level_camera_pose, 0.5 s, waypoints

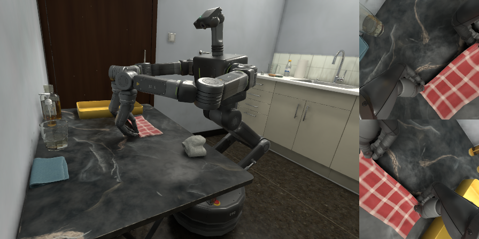R -243 333 925, 46 81 36, -63 59 -51, 0, tips 15 40 125, 21 52 126, 4 51 125, -13 48 122, -28 49 109. L -164 332 758, 54 81 23, 75 -59 31, 0, tips 15 -41 125, 22 -52 126, 4 -51 126, -13 -48 121, -28 -49 109. Base. Camera 1103, 3 33 94, 100 -8 0
R439583481546581536437559449000t500500500i500500500m500500500r500500500l500500500 L459583439554581523575441531000t500500500i500500500m500500500r500500500l500500500 B500500500

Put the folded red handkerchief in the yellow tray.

R438582481544583535435556449024t500488499i500513499m500514500r500518500l501518500 L458582439552583522576444532023t501513499i498486499m500485500r500482500l500481500
